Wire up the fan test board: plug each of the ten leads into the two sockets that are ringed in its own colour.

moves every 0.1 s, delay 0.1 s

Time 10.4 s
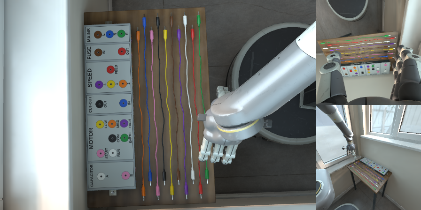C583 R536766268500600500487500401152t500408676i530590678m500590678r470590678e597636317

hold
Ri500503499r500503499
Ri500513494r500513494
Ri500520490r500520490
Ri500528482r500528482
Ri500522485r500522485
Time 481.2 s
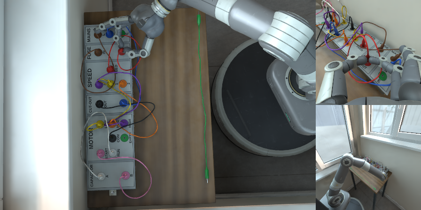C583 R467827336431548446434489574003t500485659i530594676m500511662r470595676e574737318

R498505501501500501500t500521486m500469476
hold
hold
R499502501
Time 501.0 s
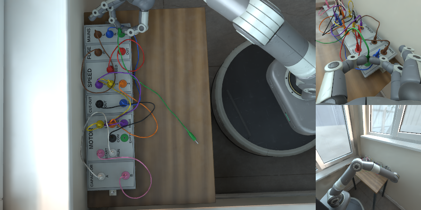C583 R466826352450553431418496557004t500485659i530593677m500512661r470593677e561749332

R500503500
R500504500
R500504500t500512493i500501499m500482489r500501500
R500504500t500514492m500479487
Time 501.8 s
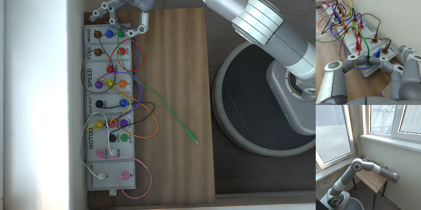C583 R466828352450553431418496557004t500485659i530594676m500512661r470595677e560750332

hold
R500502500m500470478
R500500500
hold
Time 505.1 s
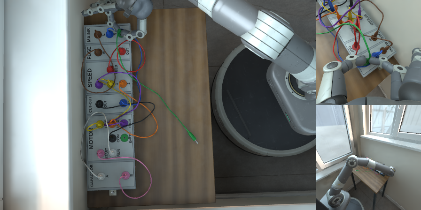C583 R464829350451571449418484556005t500483658i530618663m500511659r470617663e564744321

R500512500i500492506r500492506
R500512500t500524484i500492505r500492505
Ri500492505r500492505
Ri500492505r500492505
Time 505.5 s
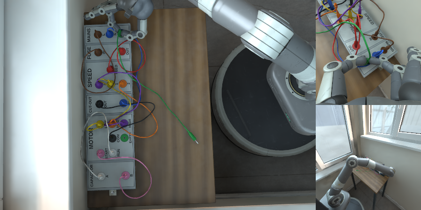C583 R464829350451570449419484556005t500483658i530608669m500511659r470608670e564744322

Rt500523485i500492505r500492505
Ri500492505
hold
R499506500
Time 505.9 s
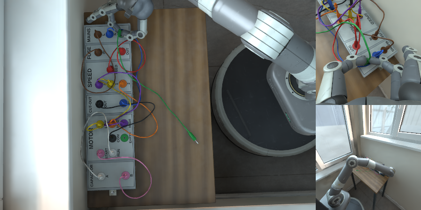C583 R464829350451570449419484556005t500483658i530599675m500511659r470600674e564745322

R499500501i500499500m500468476
R499499501t500518489i500506496m500476483r500506496
Rt500506495i500518488m500492494r500513492
Rt500498499i500521486m500505500r500522485
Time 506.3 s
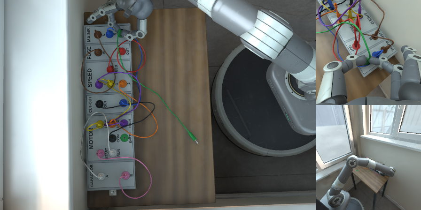C583 R464829350452571449418485556004t500483659i530604672m500511660r470605672e564745322

Rt500497499m500507500r500519486
Ri500511492m500508501r500511492
Rt500498500i500507494m500507501r500505495
Ri500505496m500505501
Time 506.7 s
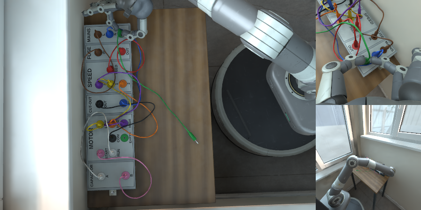C583 R464829351451571449418484556014t500480658i530622659m500518660r470622660e564744322

R501499501t500499500m500505501
R505491506
R509482513m500502500
R512476517m500499500
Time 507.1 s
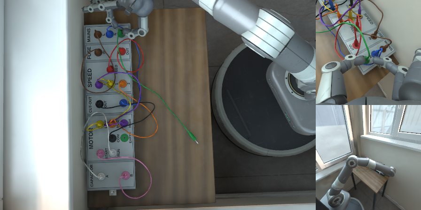C583 R466826352451571449418484556019t500479658i530625657m500522660r470624657e565744322

R513474518499501499500m500497500
R514466510497504494500
R515460499493508489500
R517457481490512484500e515488486
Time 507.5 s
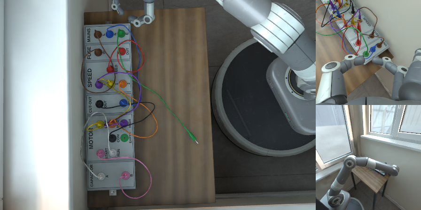C583 R472812358453572449421491560017t500479658i530625657m500520660r470624657e570741324

R520460466488515479500
R523474455487517476500
R525490453488518476500
R524497453489518475500
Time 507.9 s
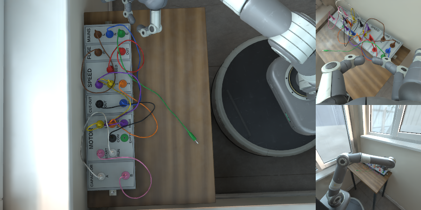C583 R481799343463576446441526576017t500479658i530625657m500519660r470624657e578734317

R524499454489518475500
R523500456490519475500
R522499458492519475500
R522499457493519474500
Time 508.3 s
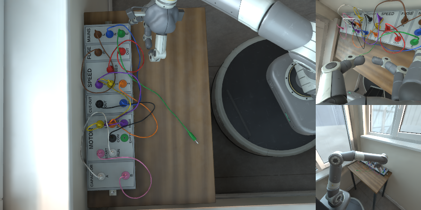C583 R492798324475579443480553582017t500479658i530625657m500519660r470624657e589730309

R522500457493519473500e514496488
R522500458495519474500e514497489
R522500457496519474500
R522499457497519474500
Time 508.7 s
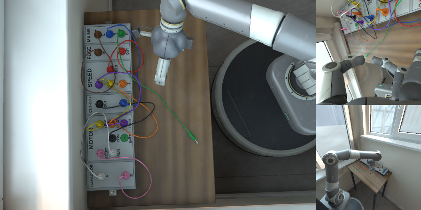C583 R502798305489581442527559576017t500479658i530625657m500519660r470624657e597727305

R522499458498519475500
R523501455499519474500
R525504454500520474500
R524514454501520474500
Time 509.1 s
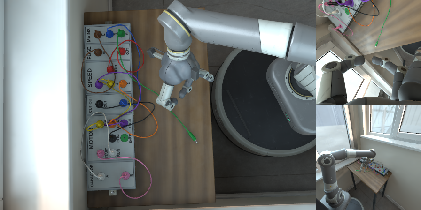C583 R514798283505581441573538557017t500479658i530625657m500519660r470624657e606725304

R523527458502519475500
R517542467503517477500
R512552476503515480500
R509554482502510487500e479510467
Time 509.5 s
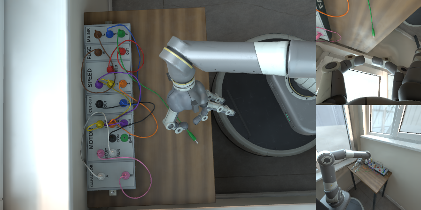C583 R522812269516579441592509538017t500479658i530625657m500519660r470624657e605726300

R507549487501505494500
R504536493501502498500
R501523499
R500510500
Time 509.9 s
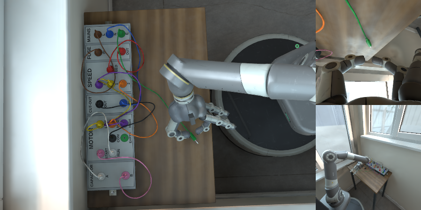C583 R524832265519579442595500531017t500479658i530625657m500519660r470624657e596730287

hold
hold
R500500501
R500502501500499500500
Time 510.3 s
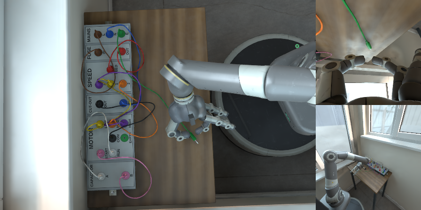C583 R524832265519579442595500531017t500479658i530625657m500519660r470624657e596731287

R500508500500496500500
R499514499500494500500
R499519499500495500500
R500520500500497500500
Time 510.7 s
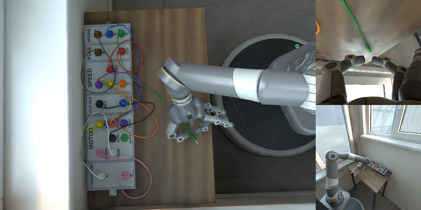C583 R524838264523579443593500537017t500479658i530625657m500519660r470624657e591733283

R500517501
R500512500
R501506500
hold
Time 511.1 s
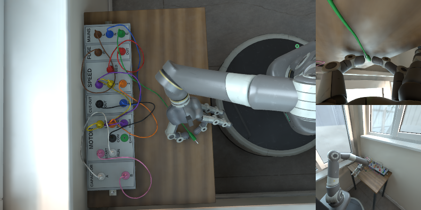C583 R524844265524579443592500538017t500479658i530625657m500519660r470624657e588735281

hold
Rt500503500m500495500
Rt500504500
Rt500504500m500495500
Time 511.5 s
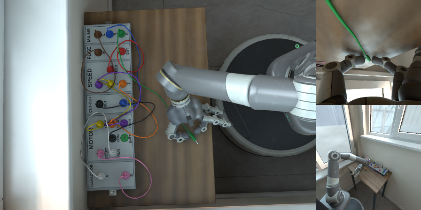C583 R524844265524579443592500538014t500480658i530625657m500517660r470624657e588735281

Rt500504500m500495500
Rt500504500m500495500
Rt500499500m500499499
Rt500503497i500497503m500493495r500497503
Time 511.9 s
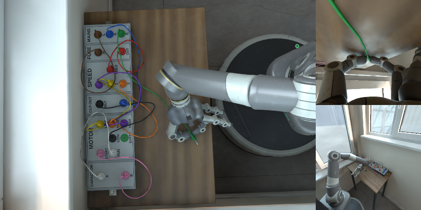C583 R524844265524579443592500538006t500484658i530625657m500513661r470624657e588735281

Rt500507495i500493506m500486491r500494505
R500500500t500510493i500493506m500483489r500493506
R500495500t500510494i500492506m500484490r500492506
R500488500t500508496i500492506m500487494r500492506
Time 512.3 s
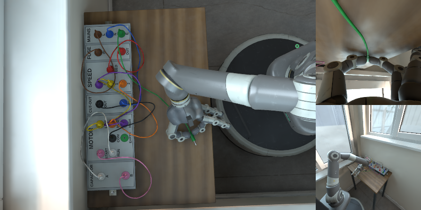C583 R524843265524579443592500538004t500484657i530618663m500512659r470618663e588735281

R500481500t500505498i500492506m500492497r500492506
R500479500i500492505r500492505
R500481500i500492505r500492505
R500484500t500505497i500492505r500492505
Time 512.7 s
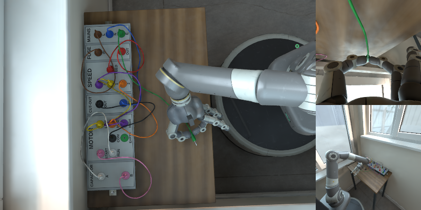C583 R524835265523579443592500538004t500484658i530609669m500511660r470609669e592733284

R500489500i500492505r500492505
R500494500i500493504r500492504
Ri500496502r500493504
hold
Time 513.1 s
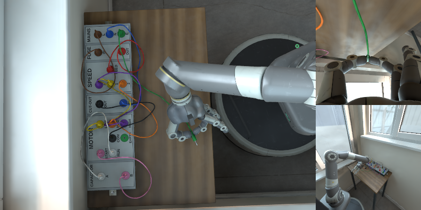C583 R524831265523579443592500538004t500484658i530600674m500511660r470600674e594731286

Ri500498500r500496502
hold
R499498500500500501500t500506496i500498501m500491495r500499500
R494488500503499505500t500508495i500498501m500488493
R489478499506498510500r500500499
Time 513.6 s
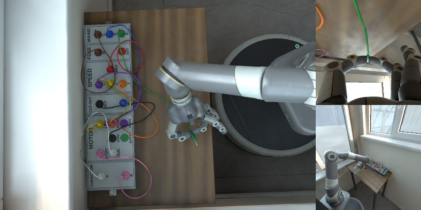C583 R524831265523579443592500538004t500484658i530597675m500511660r470595676e594731287

R486469498511497515500t500509495i500498501m500486493r500499500
R483465498515496519500t500510495m500485492
R481464498517496521500
R479468498518495522500t500512493m500482489
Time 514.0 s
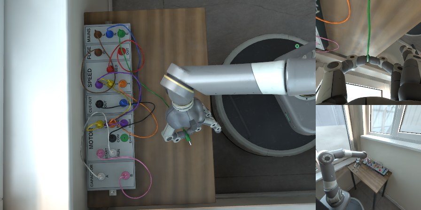C583 R518819264507590457589514544004t500484658i530595676m500511660r470595676e607726295

R477473497519495521500t500514492m500479487
R475477496520495520500t500515490m500477484
R471482496522494520500t500517489m500474482
R470487496523494519500t500518487m500472479
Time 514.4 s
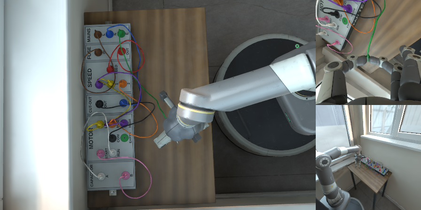C583 R507807264480597483578526556004t500484658i530595676m500512661r470594676e614724305

R469492496524495518500
R468496496524496517500i500499500e500508455
R465499496525496516500
R462501496527496515500
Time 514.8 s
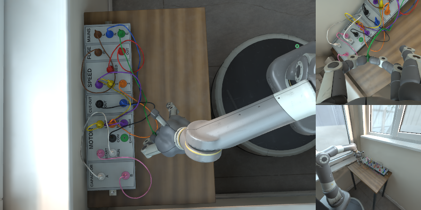C583 R493802263455588513566523571004t500484658i530595676m500512661r470594676e614726292

R460503498527497513500e490526438
R459505498525498512500
R467516500519499509500
R479528500513499506500
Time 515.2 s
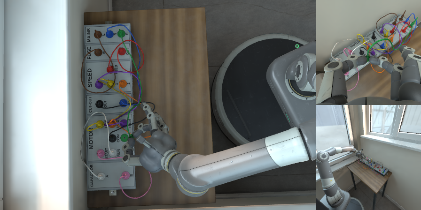C583 R475802262438567540559506580004t500484658i530594676m500512661r470594676e610736265

R490527501
R497520501502500501500
R500511502
Rt500516489i500499501m500475483r500499501
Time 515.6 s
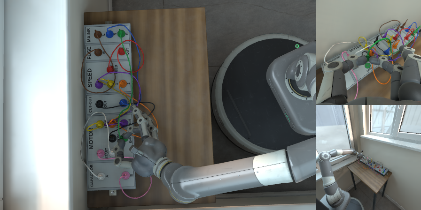C583 R469812262434559547558500581004t500484658i530594676m500512661r470594676e607744254

Rt500513492i500495502m500480488r500495502
Rt500509494m500486492
R500501501i500498501r500498501
R500506501i500502499r500502500
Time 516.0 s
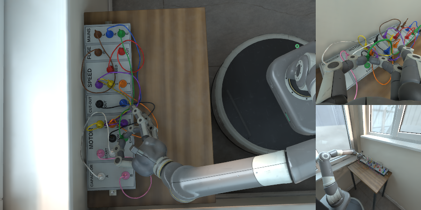C583 R469813262434559547558500581004t500484658i530590678m500511661r470590678e607745253

R500512501499500500500
R500517500498500499500
R500519501i500502499r500501499
R500518501499500499500e499509489
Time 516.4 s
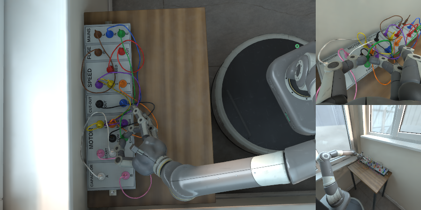C583 R469817262435560547558501581004t500484658i530592677m500511661r470593677e606746252

R500515499e502512485
R500510499e502510488
R500507500e502506493
Re501503496
